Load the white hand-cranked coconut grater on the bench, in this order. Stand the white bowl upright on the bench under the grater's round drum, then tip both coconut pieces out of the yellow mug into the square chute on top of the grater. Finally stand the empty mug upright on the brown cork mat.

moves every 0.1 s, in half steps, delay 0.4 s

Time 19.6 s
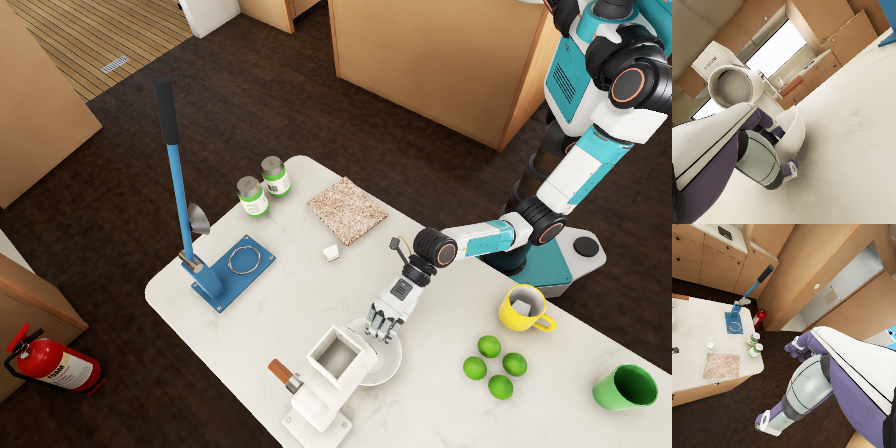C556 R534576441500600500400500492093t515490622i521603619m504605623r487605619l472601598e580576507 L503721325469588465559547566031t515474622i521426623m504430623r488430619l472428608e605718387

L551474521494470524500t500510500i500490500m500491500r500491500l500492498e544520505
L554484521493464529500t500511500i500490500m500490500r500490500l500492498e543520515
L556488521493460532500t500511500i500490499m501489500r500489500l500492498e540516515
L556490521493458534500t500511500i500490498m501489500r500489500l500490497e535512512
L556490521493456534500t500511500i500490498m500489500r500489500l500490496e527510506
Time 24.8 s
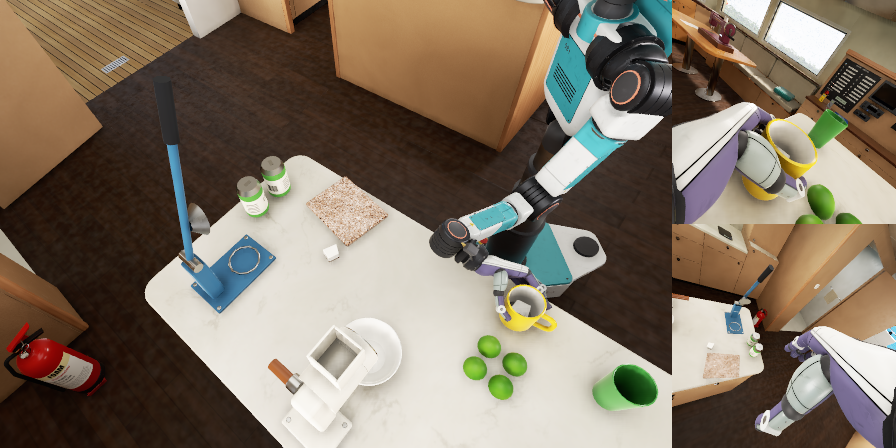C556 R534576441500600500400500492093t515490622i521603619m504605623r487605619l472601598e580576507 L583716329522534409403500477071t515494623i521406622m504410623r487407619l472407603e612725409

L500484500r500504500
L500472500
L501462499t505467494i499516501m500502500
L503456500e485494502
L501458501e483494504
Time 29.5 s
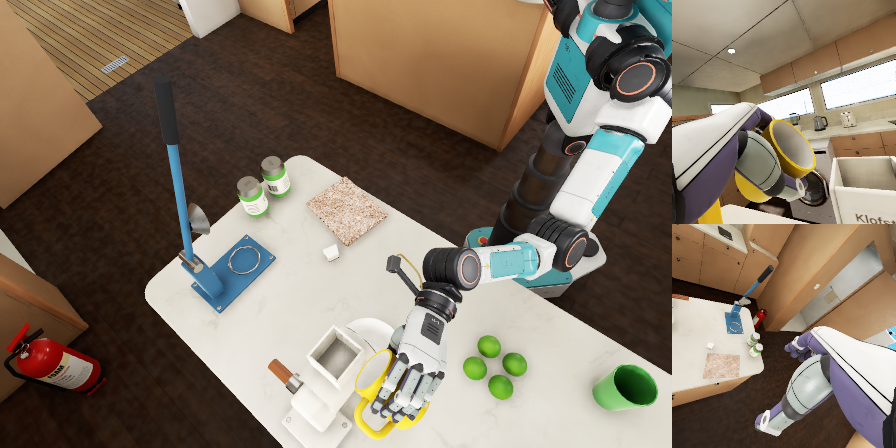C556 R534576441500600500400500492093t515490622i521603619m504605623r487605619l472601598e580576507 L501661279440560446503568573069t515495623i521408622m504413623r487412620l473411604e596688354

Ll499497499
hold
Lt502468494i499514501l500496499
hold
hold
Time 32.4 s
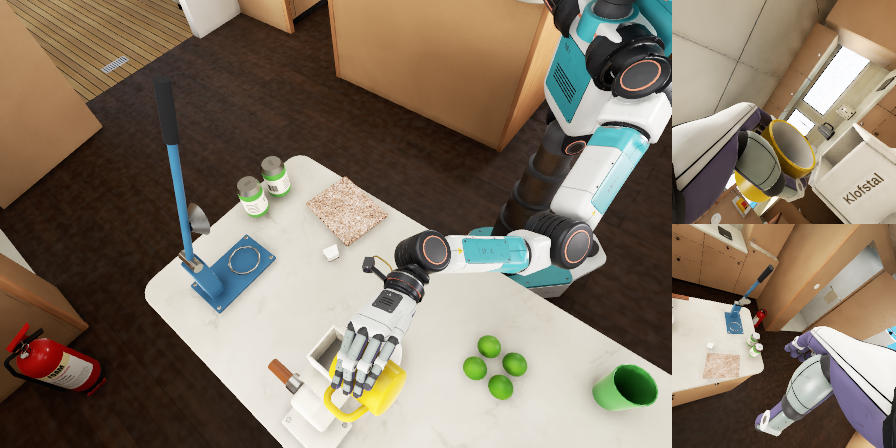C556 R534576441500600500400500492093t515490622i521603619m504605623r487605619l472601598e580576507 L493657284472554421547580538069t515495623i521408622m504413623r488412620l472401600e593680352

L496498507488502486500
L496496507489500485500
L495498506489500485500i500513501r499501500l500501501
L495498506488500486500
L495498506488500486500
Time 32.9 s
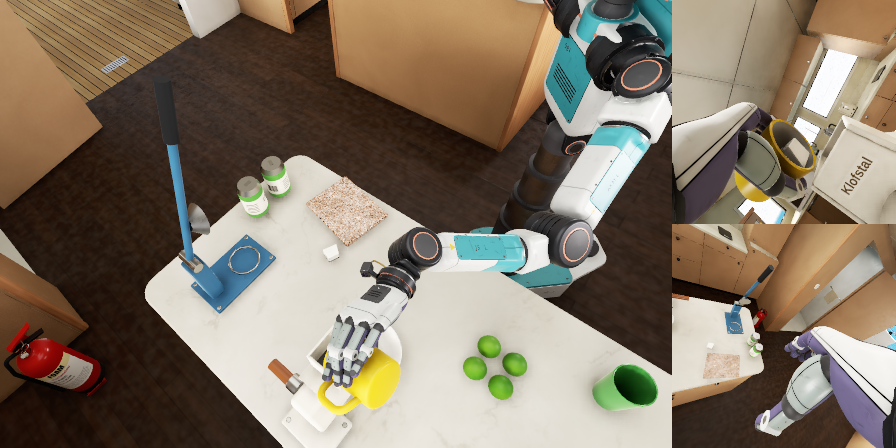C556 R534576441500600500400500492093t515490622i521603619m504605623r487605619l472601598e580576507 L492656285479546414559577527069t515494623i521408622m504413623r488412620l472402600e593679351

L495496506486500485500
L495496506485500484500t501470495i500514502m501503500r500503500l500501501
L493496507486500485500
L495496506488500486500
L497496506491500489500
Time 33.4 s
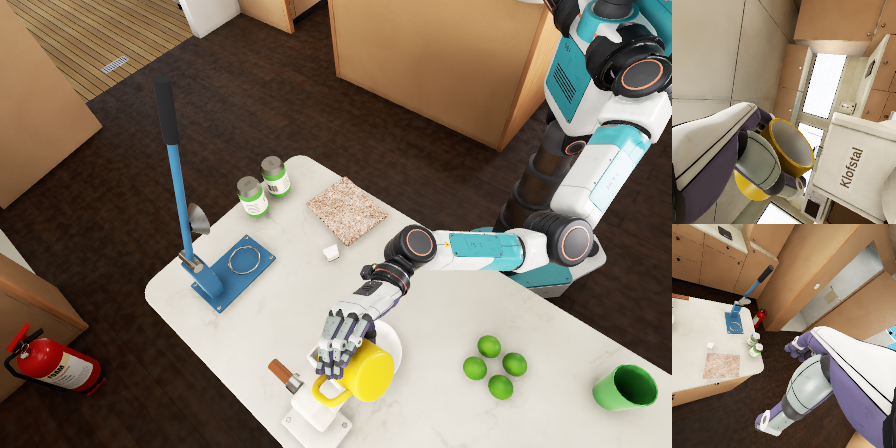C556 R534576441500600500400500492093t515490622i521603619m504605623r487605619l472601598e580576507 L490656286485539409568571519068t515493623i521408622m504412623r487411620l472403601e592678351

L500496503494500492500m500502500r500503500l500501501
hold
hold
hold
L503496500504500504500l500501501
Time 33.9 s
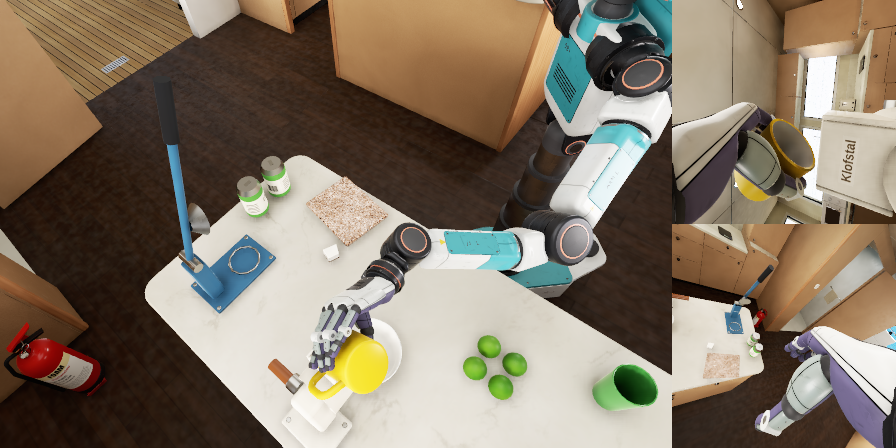C556 R534576441500600500400500492093t515490622i521603619m504605623r487605619l472601598e580576507 L489655288490530405577563512069t515494623i522407622m505413623r487412619l472405602e591677351

L507492495509500511500
L514486491517500520500
L521484489524500527500
L527484494530502532500i499514502r501503500l500501501
L532486507534504534500e523512489
L537496531537504531500e531522490
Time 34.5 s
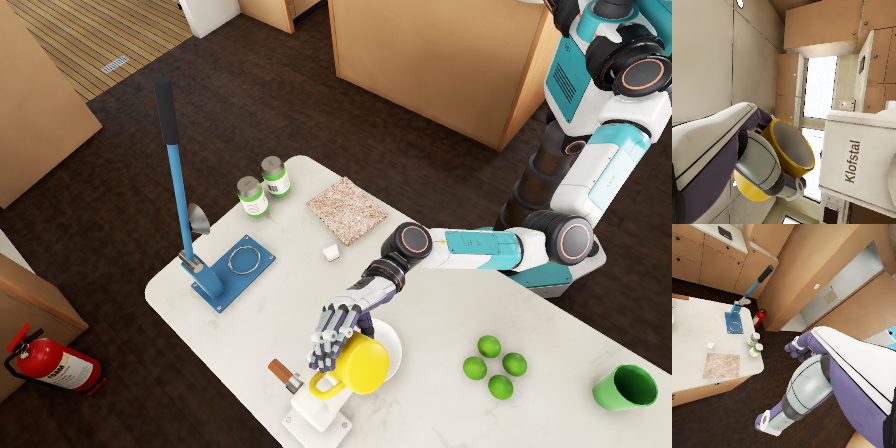C556 R534576441500600500400500492093t515490622i521603619m504605623r487605619l472601598e580576507 L490654287488534407573566515069t515494623i522407622m505413623r487412619l472406602e592677351

L540506555538506526500
L542514576539510522500t502469495l500501501
L544520588538512518500
L546524595538512518500
L545526597538510518500
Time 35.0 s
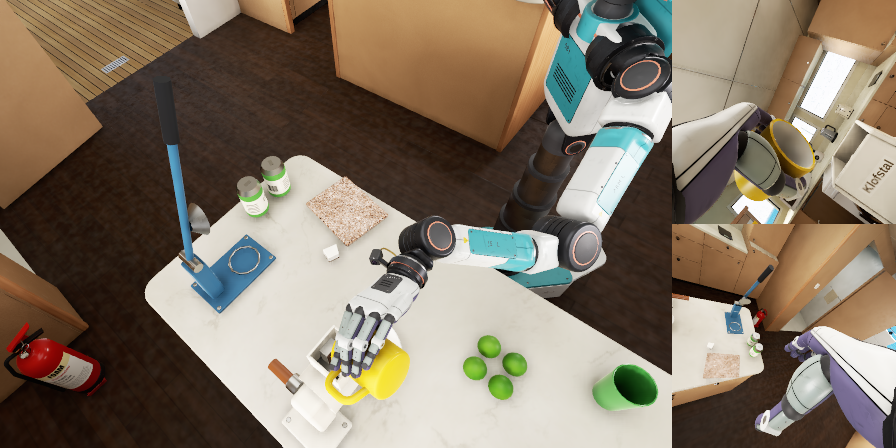C556 R534576441500600500400500492093t515490622i521603619m504605623r487605619l472601598e580576507 L497653291472555422553577536069t515494623i521407622m505413623r488412619l472407603e598682349

L536526594539510516500l500502501e521546524
L526530594539512516500
L513534593538512518500
L498538592538512518500
L482542592539512516500t503469495m499502500l500502501
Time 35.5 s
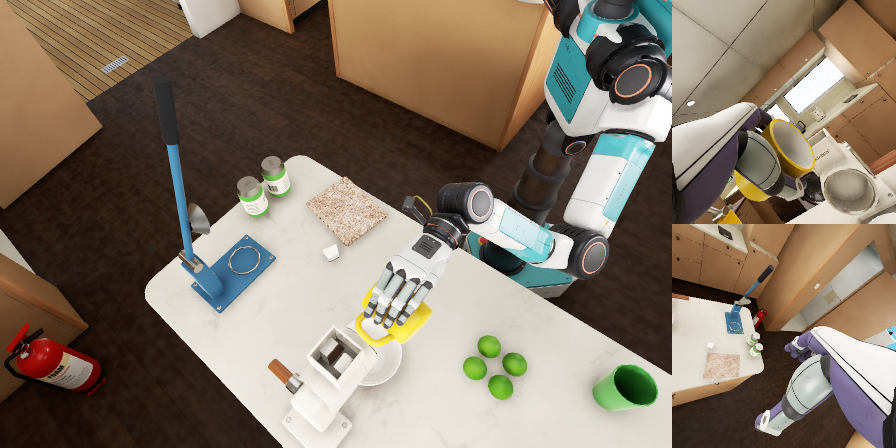C556 R534576441500600500400500492093t515490622i521603619m504605623r487605619l472601598e580576507 L508660316453572449544569557069t515494623i521407622m505413623r488412619l472409603e607696353

L474544592539512516500
L469544591538514518500e492540563
L469546591538514518500e499538564
L469546591538512518500e501536568
L469544591538512518500
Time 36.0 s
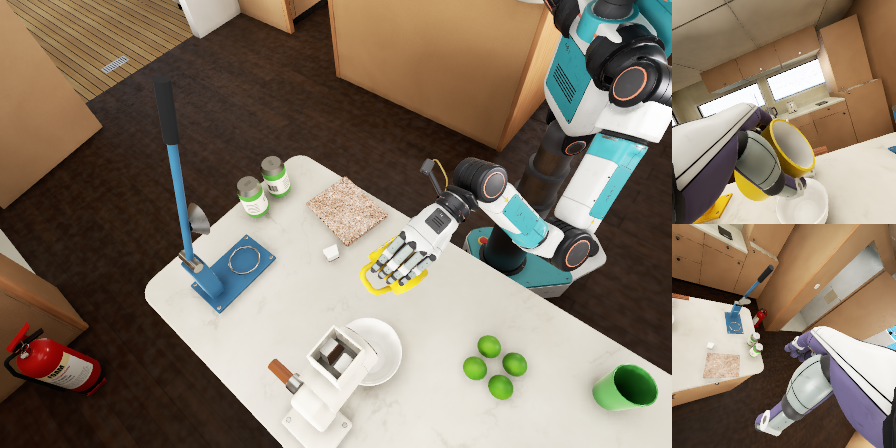C556 R534576441500600500400500492093t515490622i521603619m504605623r487605619l472601598e580576507 L508670342436575483541552575069t515494623i521407622m504413623r488412619l472411604e605709368

L469546591538512518500
L468546589538512518500e516528557
L468548589538512518500e523520534
L469546588536512519500e526516516
L469548591536512519500e524512503
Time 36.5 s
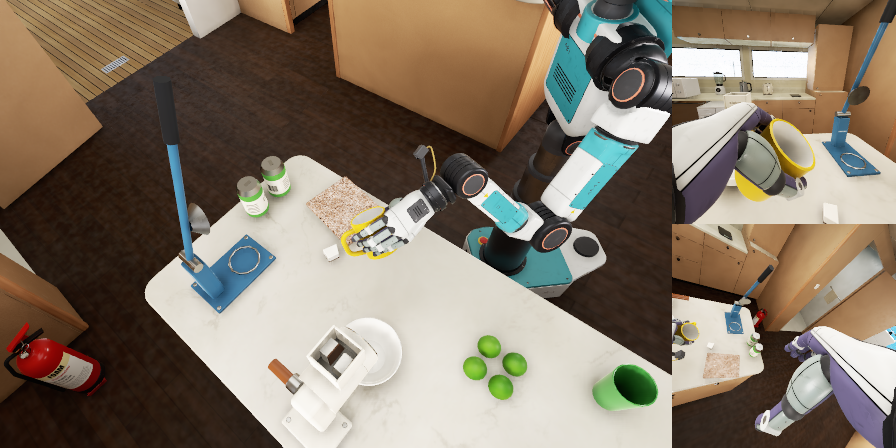C556 R534576441500600500400500492093t515490622i521603619m504605623r487605619l472601598e580576507 L499682368424563517544530585069t515494623i521407622m504413623r488412619l472412605e606718388

L471548589536512517500e518508500
L473546581535512515500e514506505
L477546571529510513500e509504502
L483542552520506510500e507502501
L489538536512504508500e507504507
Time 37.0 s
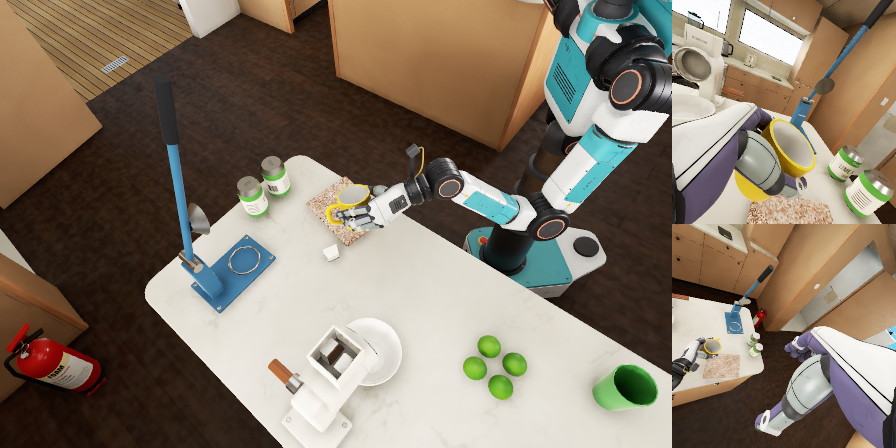C556 R534576441500600500400500492093t515490622i521603619m504605623r487605619l472601598e580576507 L489695394419538544550507586069t515494623i521407622m504413623r488412619l472412605e612722393

L496536523e507504504
L499534513e507502495
L500530506501500499500e506502497
L502526504e507502504
L500518506e504502501
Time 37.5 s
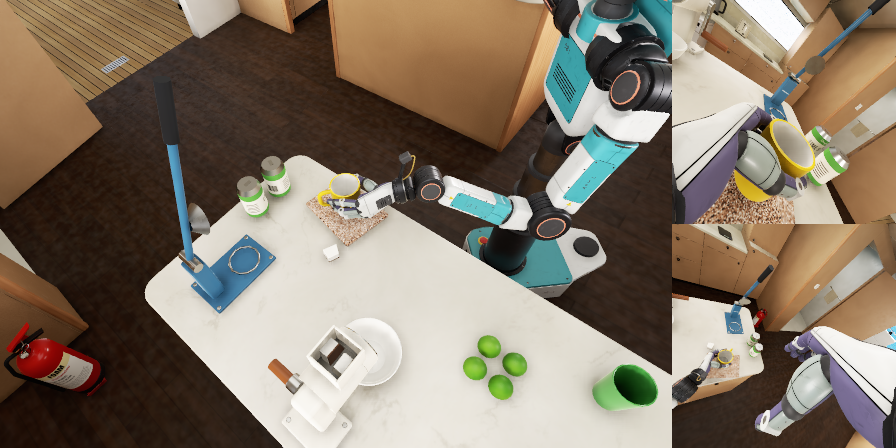C556 R534576441500600500400500492093t515490622i521603619m504605623r487605619l472601598e580576507 L484706410419520556556495583069t515494623i521407622m504413623r488412619l472412605e614724394

L502510504e501500496
Le501500496
Lt501469494m501501500r499502500l501500500
hold
hold
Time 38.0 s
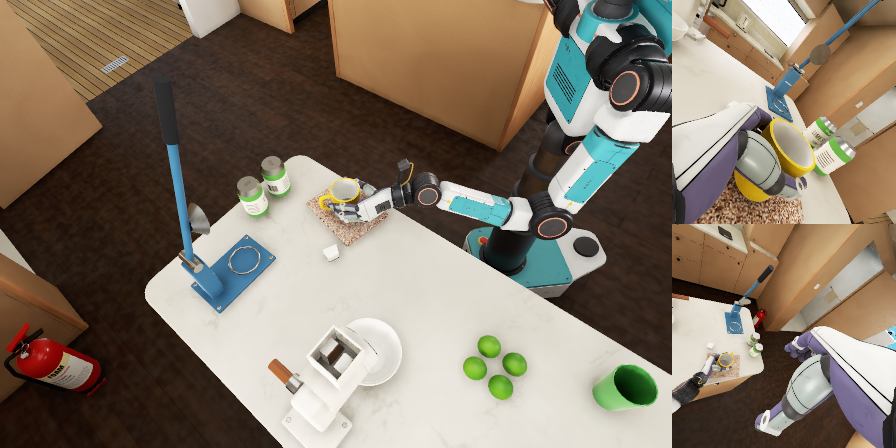C556 R534576441500600500400500492093t515490622i521603619m504605623r487605619l472601598e580577507 L484713412419519556556495583069t515494623i521407622m504413623r488412619l472412605e615724394

Lt500484499i499507501m500501500r500502500
Lt501500500i500501500m499500500r501500500
Lt500501500i500499500l499500500
L499504501500500500500m500499500r500499500l499499500
Lt499499500i500499500m500498500r500498500
L500500500t499500500i500499500m500498500l500498499
Lt499504500i500496499m500494500r500495500l500496498
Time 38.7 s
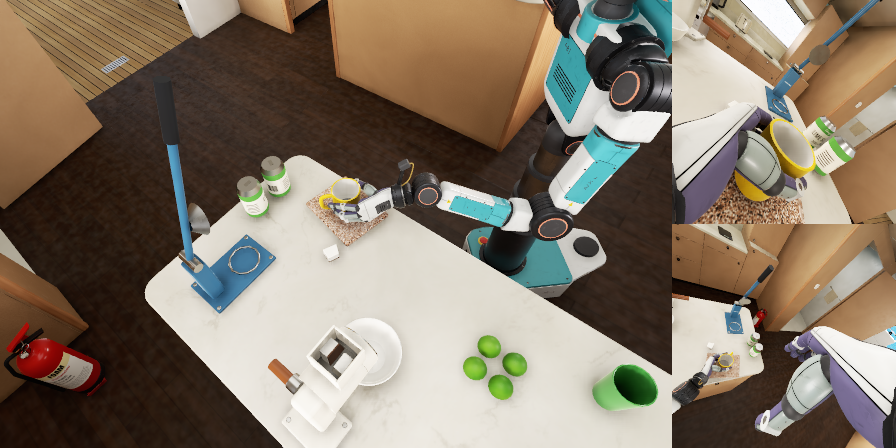C556 R534576441500600500400500492093t515490622i521603619m504605623r487605619l472601598e580576507 L484713412419520556556495583072t516496623i522406622m504413624r488412619l473411604e615724394

Lt499508500i499493498m500491500r500493500l500493497
Lt500506499i499495498r500493500
Li499499499m500496499
L504496498t500504499i500498499m500495499r500496500l500497498
L511494494t500507500m500492499r500494500l499495497
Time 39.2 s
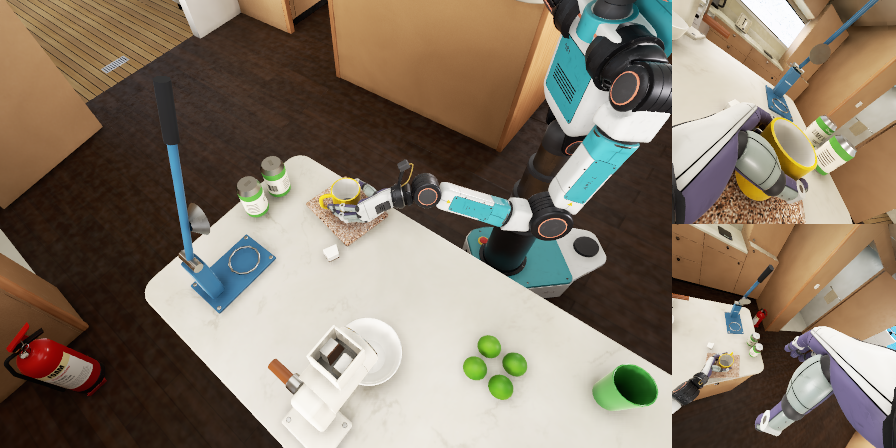C556 R534576441500600500400500492093t515490622i521603619m504605623r487605619l472601598e580576507 L484714412419519556556495583079t515499623i522402621m504408624r488407619l472407603e615724394

L519490488r500496501
L527484482m500496500
L536472475r500497500
L541456472l501501501
L540438474e519488449
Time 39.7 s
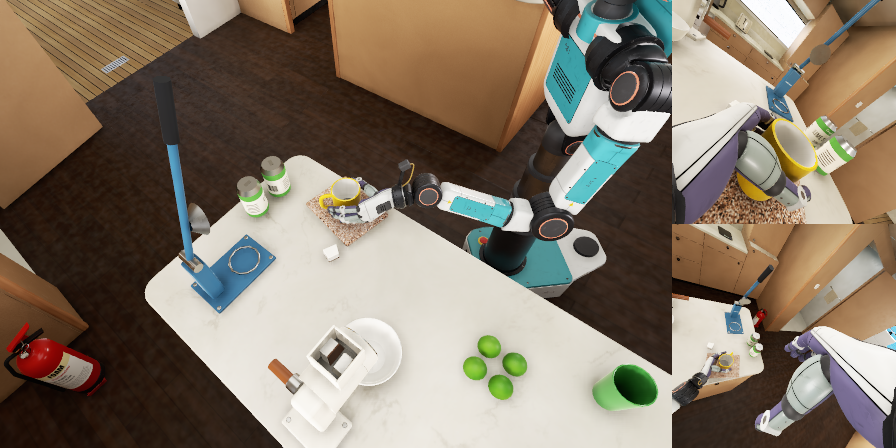C556 R534576441500600500400500492093t515490622i521603619m504605623r487605619l472601598e580576507 L485713411419520556556495583093t515508622i521397619m504397623r488398619l472400599e617724392

L536422475l500500501e507482447
L529418480e498480455
L525424485
L519440488
L512458492
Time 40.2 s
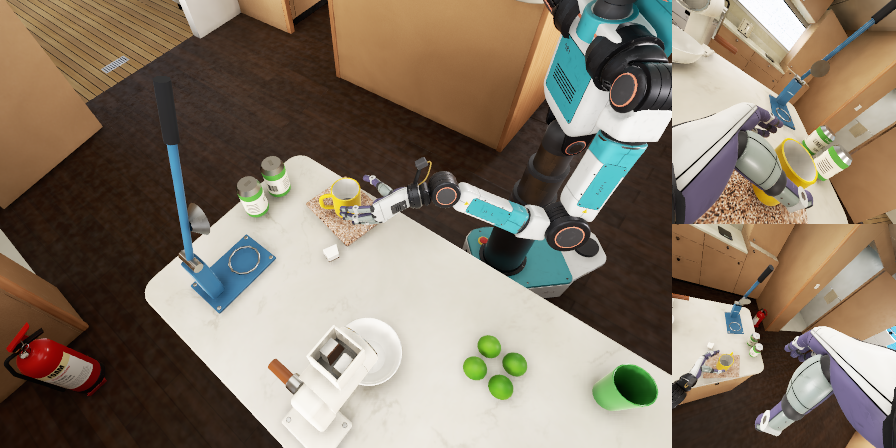C556 R534576441500600500400500492093t515490622i521603619m504605623r487605619l472601598e580577507 L494704405419520555556495583093t515510622i521397619m504394623r488394620l472399599e622723384

L507476495
L504490498
hold
hold
hold
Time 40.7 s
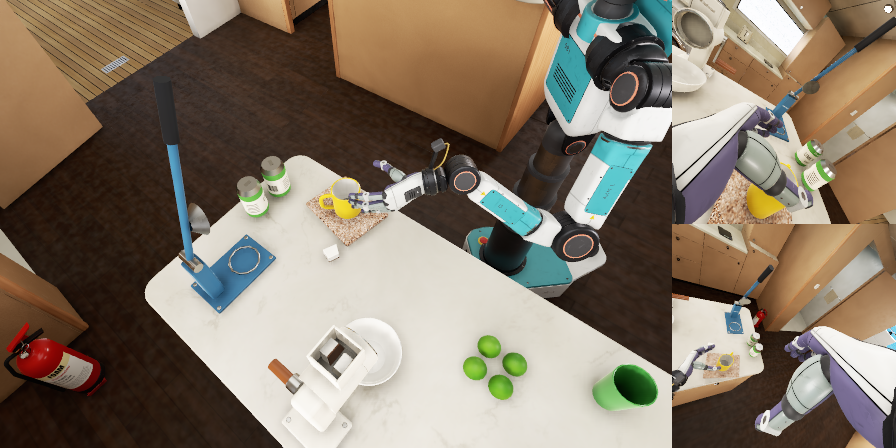C556 R534576441500600500400500492093t515490622i521603619m504605623r487605619l472601598e580576507 L501685400419520556556495583093t515510622i521397619m504394623r488394620l472399599e620718375

hold
hold
L500500500
hold
hold
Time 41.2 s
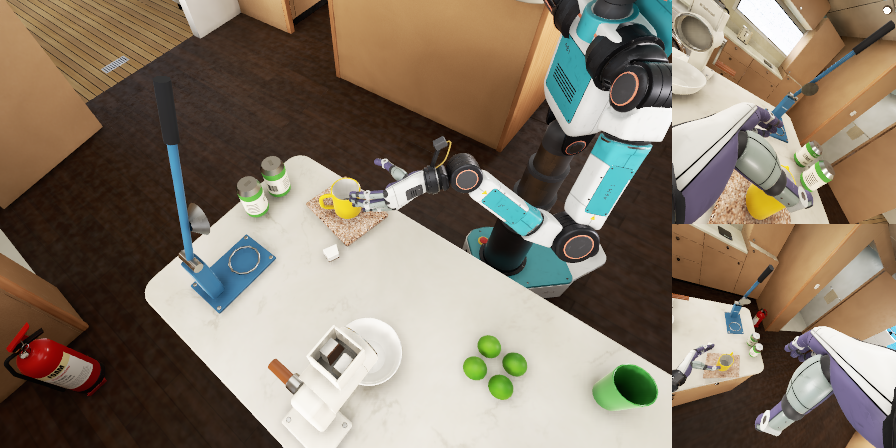C556 R534576441500600500400500492093t515490622i521603619m504605623r487605619l472601598e580576507 L501685400419519556556495583093t515510622i521397619m504394623r488394620l472399599e620718375

L500498500
hold
hold
hold
hold
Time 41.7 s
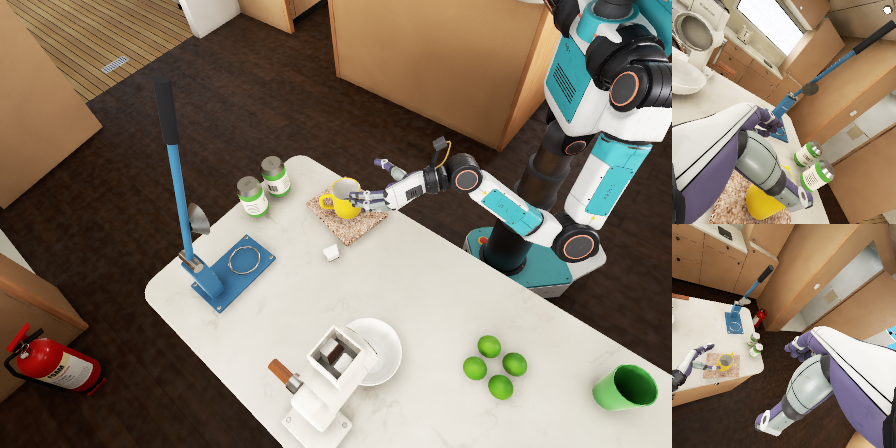C556 R534576441500600500400500492093t515490622i521603619m504605623r487605619l472601598e580576507 L501685400419519556556495583093t515510622i521397619m504394623r488394620l472399599e620718375

done
